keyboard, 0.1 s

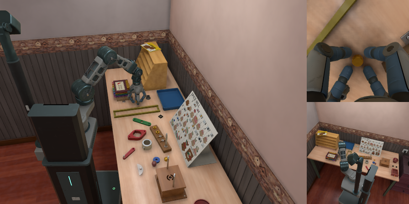R -111 1166 1529, 0 100 0, -22 0 98, 40, tips 0 -29 157, 30 0 157, 0 29 157, -29 0 157. Base. Camera 1184, 1 61 79, 100 -1 0

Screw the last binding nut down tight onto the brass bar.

> x10
